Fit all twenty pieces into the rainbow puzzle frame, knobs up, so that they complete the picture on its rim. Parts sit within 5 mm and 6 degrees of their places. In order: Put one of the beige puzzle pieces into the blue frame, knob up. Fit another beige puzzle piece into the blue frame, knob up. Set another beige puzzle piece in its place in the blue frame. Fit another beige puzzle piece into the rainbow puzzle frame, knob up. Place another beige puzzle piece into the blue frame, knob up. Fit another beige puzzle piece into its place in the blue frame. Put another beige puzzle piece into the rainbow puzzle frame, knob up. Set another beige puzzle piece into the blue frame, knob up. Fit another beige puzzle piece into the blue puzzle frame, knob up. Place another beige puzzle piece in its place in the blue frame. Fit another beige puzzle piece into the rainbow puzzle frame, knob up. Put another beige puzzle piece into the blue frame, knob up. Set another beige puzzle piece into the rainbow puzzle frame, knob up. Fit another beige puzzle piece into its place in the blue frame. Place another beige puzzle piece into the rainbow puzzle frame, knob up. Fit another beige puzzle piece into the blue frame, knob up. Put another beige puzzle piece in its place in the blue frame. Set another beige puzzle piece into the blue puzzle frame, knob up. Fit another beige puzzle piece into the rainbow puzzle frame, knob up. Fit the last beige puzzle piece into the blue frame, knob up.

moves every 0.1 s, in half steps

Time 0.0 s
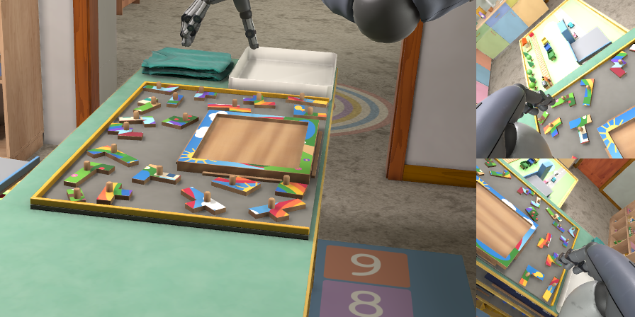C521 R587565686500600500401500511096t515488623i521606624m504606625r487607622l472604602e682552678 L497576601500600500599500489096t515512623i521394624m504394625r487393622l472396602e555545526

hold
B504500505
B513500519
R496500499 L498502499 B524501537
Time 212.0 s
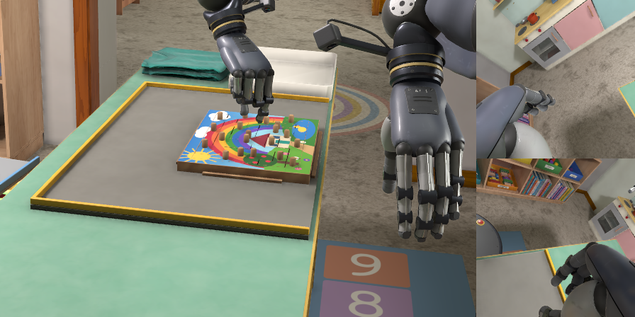C521 R512603580500600500558500418016t515525625i515569625m507543575r490540566l478539560e525557670 L551587453500600500497500600096t515512623i521394624m504394625r487393622l472396602e617531435

hold
hold
hold
hold
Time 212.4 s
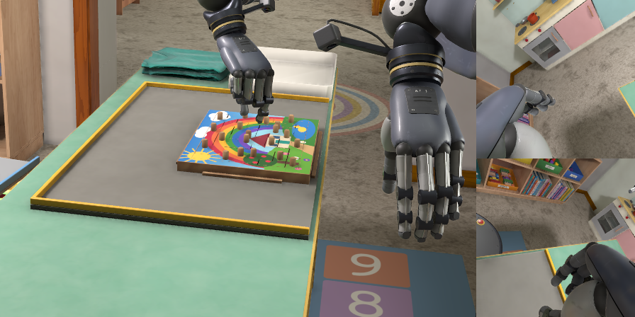C521 R512603580500600500558500418016t515525625i515569625m507543575r490540566l478539560e525557670 L551587453500600500497500600096t515512623i521394624m504394625r487393622l472396602e617531435

hold
hold
hold
hold
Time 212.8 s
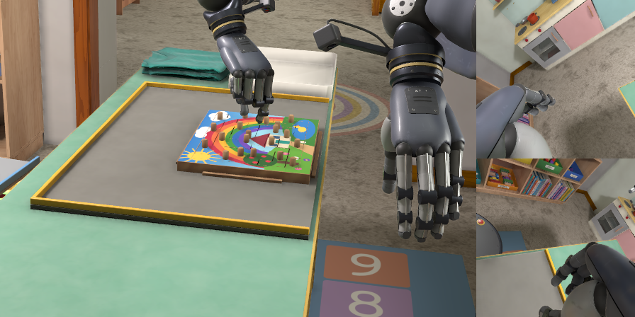C521 R512603580500600500558500419016t515525625i515569625m507543575r490540566l478539560e525557670 L551587453500600500497500600096t515512623i521394624m504394625r487393622l472396602e617531435

done
